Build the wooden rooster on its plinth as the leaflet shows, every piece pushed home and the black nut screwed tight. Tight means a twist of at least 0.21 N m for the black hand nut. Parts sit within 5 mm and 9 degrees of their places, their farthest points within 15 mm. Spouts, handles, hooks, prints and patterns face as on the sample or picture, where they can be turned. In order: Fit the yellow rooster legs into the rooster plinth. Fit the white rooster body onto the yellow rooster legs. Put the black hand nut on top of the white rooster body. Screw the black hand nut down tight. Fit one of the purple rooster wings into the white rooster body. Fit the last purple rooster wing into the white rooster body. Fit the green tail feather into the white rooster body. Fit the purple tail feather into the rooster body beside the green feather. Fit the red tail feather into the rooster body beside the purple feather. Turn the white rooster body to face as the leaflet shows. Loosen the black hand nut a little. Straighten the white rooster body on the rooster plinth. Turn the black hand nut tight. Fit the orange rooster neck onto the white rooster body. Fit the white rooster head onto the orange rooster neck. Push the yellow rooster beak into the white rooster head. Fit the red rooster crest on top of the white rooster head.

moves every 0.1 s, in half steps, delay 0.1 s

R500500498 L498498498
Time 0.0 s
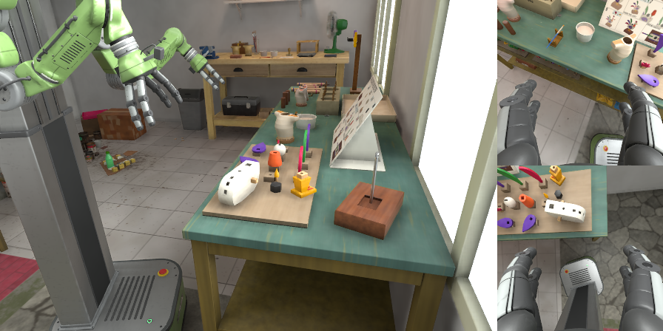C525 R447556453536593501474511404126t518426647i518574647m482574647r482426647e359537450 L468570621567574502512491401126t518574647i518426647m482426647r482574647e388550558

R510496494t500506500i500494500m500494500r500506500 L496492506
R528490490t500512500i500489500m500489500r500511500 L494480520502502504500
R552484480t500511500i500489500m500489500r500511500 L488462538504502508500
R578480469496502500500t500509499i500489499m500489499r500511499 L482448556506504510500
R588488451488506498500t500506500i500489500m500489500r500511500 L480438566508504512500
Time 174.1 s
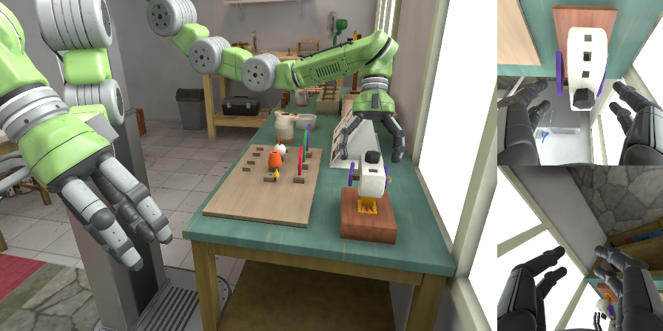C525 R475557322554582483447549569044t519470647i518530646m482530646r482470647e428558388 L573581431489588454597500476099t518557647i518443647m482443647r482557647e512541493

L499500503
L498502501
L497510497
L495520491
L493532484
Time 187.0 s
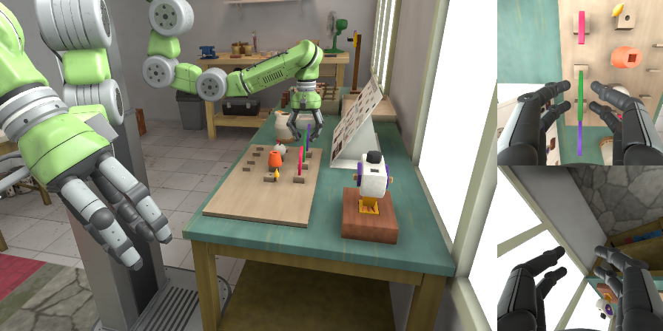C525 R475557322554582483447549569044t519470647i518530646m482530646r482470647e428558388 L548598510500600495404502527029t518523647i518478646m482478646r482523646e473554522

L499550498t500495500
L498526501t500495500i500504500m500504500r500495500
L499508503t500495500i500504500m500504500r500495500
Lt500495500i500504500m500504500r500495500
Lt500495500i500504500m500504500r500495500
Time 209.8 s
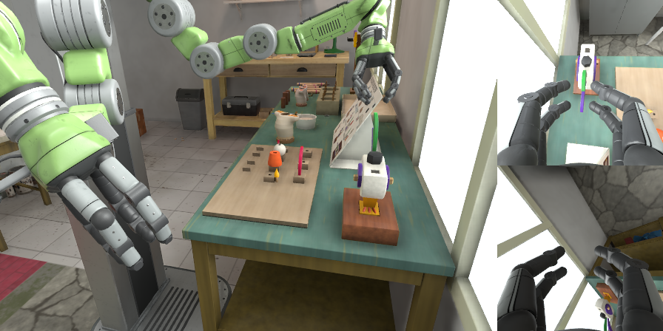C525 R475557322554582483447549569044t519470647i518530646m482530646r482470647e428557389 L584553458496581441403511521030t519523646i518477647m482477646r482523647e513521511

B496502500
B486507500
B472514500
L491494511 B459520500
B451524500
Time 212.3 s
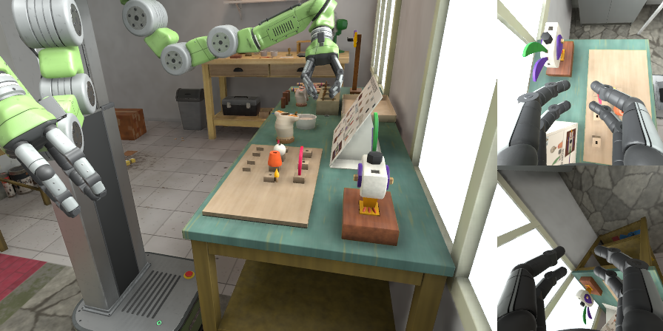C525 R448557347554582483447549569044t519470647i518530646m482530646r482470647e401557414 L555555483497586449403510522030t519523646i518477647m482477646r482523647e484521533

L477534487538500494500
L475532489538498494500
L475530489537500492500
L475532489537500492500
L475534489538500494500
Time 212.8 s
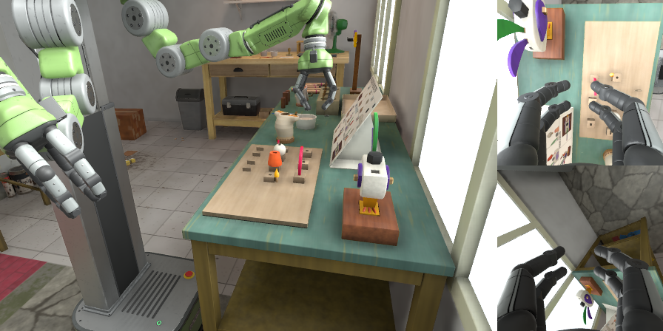C525 R448557347554582483447549569044t519470647i518530646m482530646r482470647e401557414 L549564480503598479403508524030t519523646i518477647m482477646r482523647e479523523

L477534488536498495500
L477534488536500495500
L477534488538500494500
L475534489537500492500
L475536489537500492500
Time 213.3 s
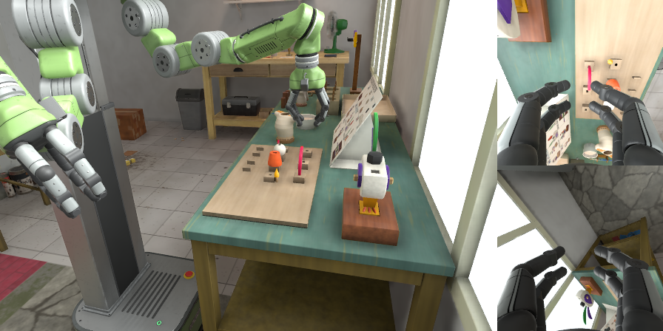C525 R448557347554582483447549569044t519470647i518530646m482530646r482470647e401557414 L544573477508599512404504526030t519523646i518477647m482477646r482523647e475525512

L476540491535500493500e492514454
Re501500497 L479544494535500493500e494516456
L483546499534500493500
L487542506523500494500
L493536511514500498500
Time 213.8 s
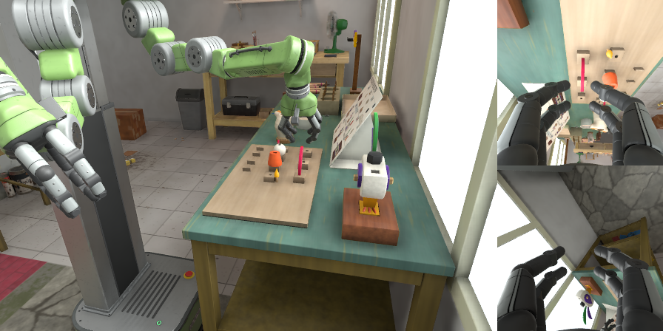C525 R448557347554582483447549569044t519470647i518530646m482530646r482470647e401557414 L539584476514589544404502527030t519523646i518477647m482477646r482523647e473528501

L495522510
L498506507
hold
L499498503500500500500
hold
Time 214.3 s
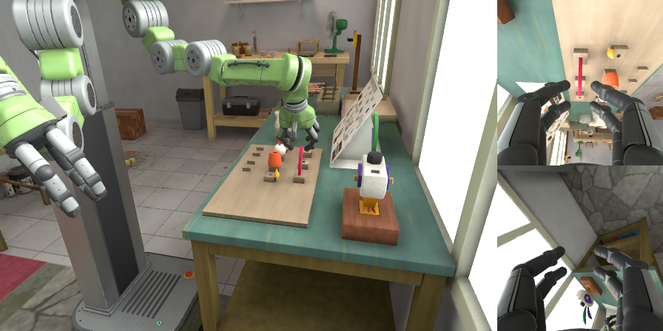C525 R448557347554582483447549569044t519470647i518530646m482530646r482470647e401557414 L538589477515586549404501527030t519523646i518477647m482477646r482523647e473530499

hold
L501512510
L504526520
L505540530
L508546531t500498500i500503500m500503500r500496500
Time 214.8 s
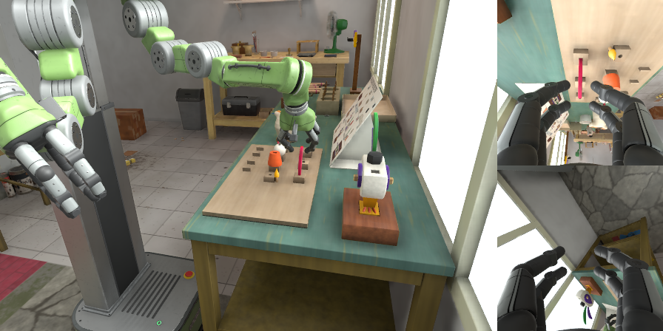C525 R448557347554582483447549569044t519470647i518530646m482530646r482470647e401557414 L539592479514586549404501527030t519523646i518477647m482477646r482523647e473532500

L507544529t500496500i500505500m500505500r500494500
L503534522i500505500
L502516512t500496501i500505500m500505500r500494500
Lt500496501i500505500m500505500r500494500
Lt500495500i500505500m500505500r500494500
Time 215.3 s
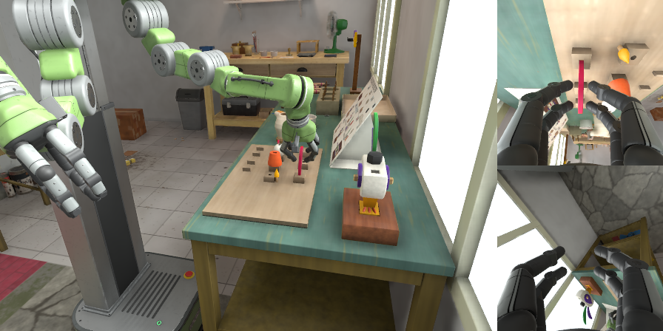C525 R448557347554582483447549569044t519470647i518530646m482530646r482470647e401557414 L541602484514586549404501527021t519519646i518482647m482482646r482517647e473538503

L497498503t500494500i500505500m500505500r500494500
Lt500494500i500506500m500505500r500494500
Lt500495500i500506500m500505500r500494500
Lt500494500i500506500m500505500r500496500
Lt500498499i500502499m500501499
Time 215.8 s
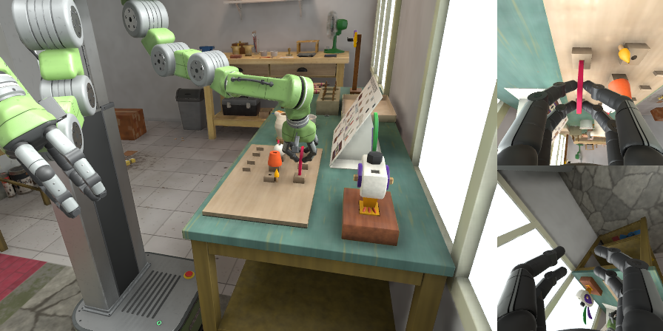C525 R448557347554582483447549569044t519470647i518530646m482530646r482470647e401557414 L541601484515586549404501527006t519511647i518489647m482488647r482510648e473538503

Lt500486493i500520489m500520490r500478488
Lt500474484i500537475m500537476r500462473
Lt500466476i500546462m500547463r500453460
Lm500546463
L497496503t500468478m500545464r500455463
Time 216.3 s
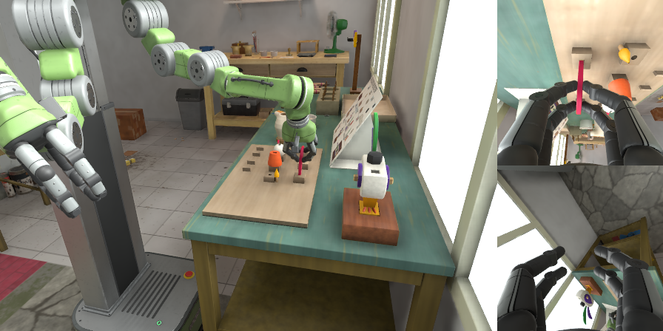C525 R448557347554582483447549569044t519470647i518530646m482530646r482470647e401557414 L541602484515586549404501527001t519508646i518491646m482490646r482507646e473538503

L497480503
L498462501
L498442501
L497432503
Re501498497 L497436503e503476497
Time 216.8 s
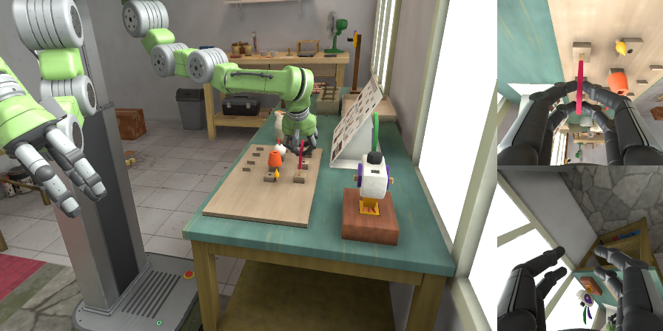C525 R448557347554582483447549569044t519470647i518530646m482530646r482470647e401557414 L541595484515586549404501527001t519508645i518491646m482490646r482507646e473535504

L499450503e505478496
L499470503e505484496
Le503492497
hold
hold
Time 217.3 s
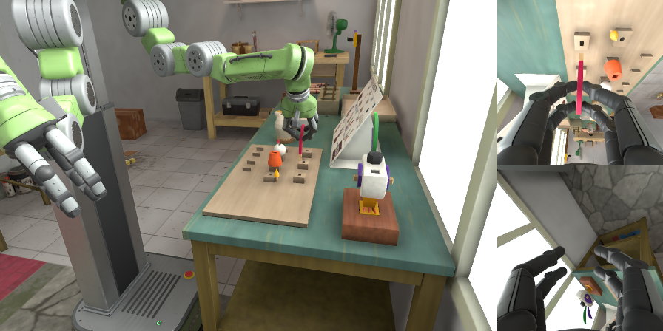C525 R448557347554582483447549569044t519470647i518530646m482530646r482470647e401557414 L541584484515586549404501527001t519508645i518491646m482490646r482507646e473531504

hold
B506503500
B518508500
B531514499
B540518499
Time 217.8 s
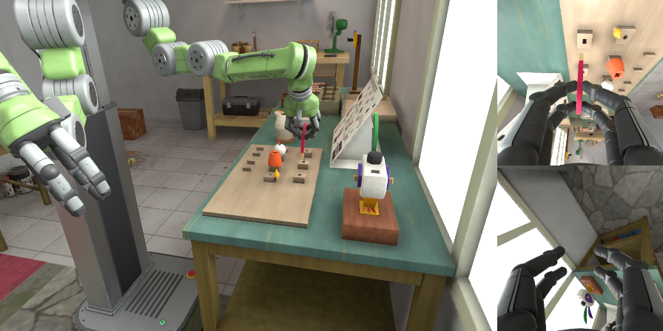C525 R451557348555582483448549569044t519470647i518530646m482530646r482470647e404557414 L544583485515586549404502527001t519508645i518491646m482490646r482507646e476531504

L512508505 B546521500
B548522500
B545521499
B538517499
B528512500
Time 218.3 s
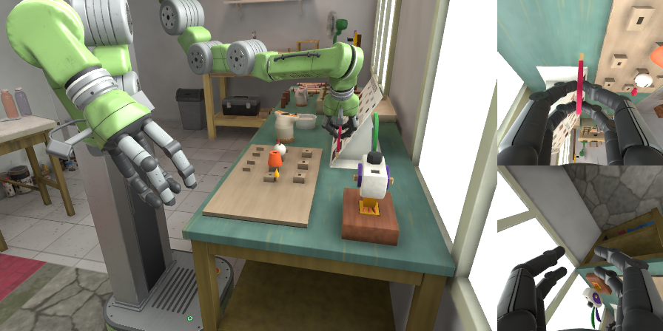C525 R479558352554583483447549569044t519470647i518530646m482530646r482470647e429557418 L572585489514586549404500527001t519508645i518491646m482490646r482507646e501531508

B516507500
hold
hold
hold
hold
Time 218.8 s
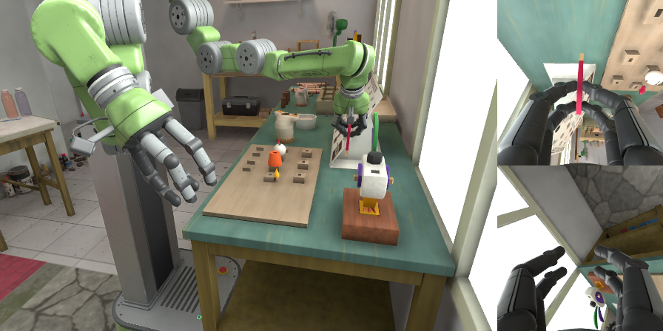C525 R483557352554582483448549570044t519470647i518530646m482530646r482470647e437557419 L576584489515586549404501527001t519508645i518491646m482490646r482507646e508531509

hold
hold
hold
hold
hold
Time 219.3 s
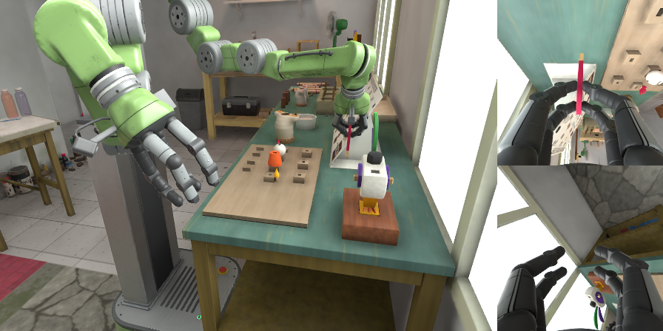C525 R484557352554582483447549570044t519470647i518530646m482530646r482470647e437557419 L577585490515586549404501527001t519508645i518491646m482490646r482507646e509531509

hold
R514498517497496503500t500504500i500497500m500497500r500503500 L500498500494500502500
R535500531494490508500t500506500i500495500m500495500r500505500 L506498498485500505500
R561500552492482513500r500505500 L509498495475500506500
R577500567489478516500t500506500i500495500m500495500r500505500 L510498492467500509500
